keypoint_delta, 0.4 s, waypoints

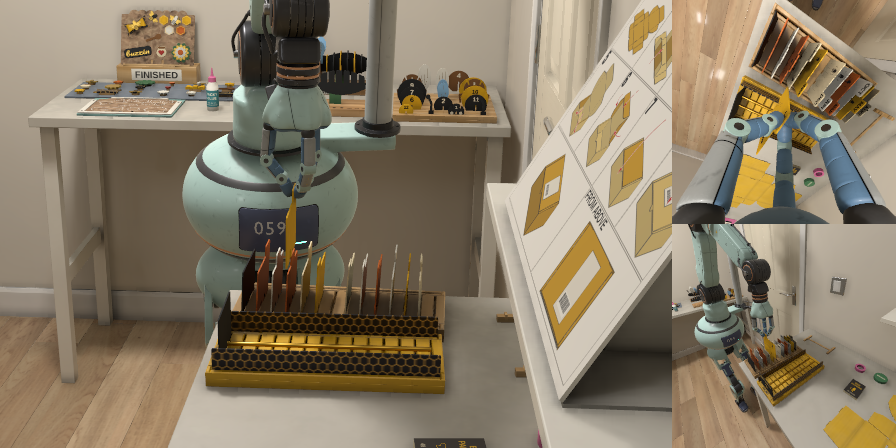R -54 466 1486, -2 100 1, 100 2 -9, 0, tips 0 -8 146, 6 4 146, -6 4 146. Base. Camera 689, 0 33 94, 100 -1 0

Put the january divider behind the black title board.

R440527437496500497512500497t500516490i483487487m517487487
